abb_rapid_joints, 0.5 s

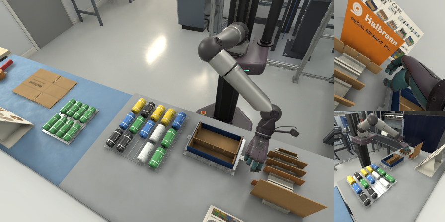R joints 11 70 57 94 53 -60 -72, 638 219 97, 20 -2 -98, 97 -10 20, 16, tips 15 31 124, 24 62 125, 7 63 125, -10 40 66, -21 39 59. Torso joints 756. Base. Camera 1073 86 955, -55 -31 -78, -37 92 -11
MoveAbsJ [10.8,70.5,57.0,93.5,53.3,-60.0,-71.9], vmax, fine, tool0;
g_MoveTo 16.3;
Set_thumb [15.2,31.3,124.1];
Set_index [23.5,62.5,125.3];
Set_middle [6.6,62.8,125.4];
Set_ring [-9.6,40.3,65.9];
Set_little [-21.3,38.6,59.5];
Set_torso [755.6];
Set_base [0.0,0.0,0.0];

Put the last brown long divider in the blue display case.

MoveAbsJ [-10.1,79.6,56.3,67.4,53.7,-63.5,-76.0], vmax, fine, tool0;
g_MoveTo 16.9;
Set_thumb [15.2,30.8,124.2];
Set_index [23.5,62.9,125.3];
Set_ring [-9.6,40.4,65.7];
Set_little [-21.0,38.6,58.9];
Set_base [-0.1,0.2,0.0];
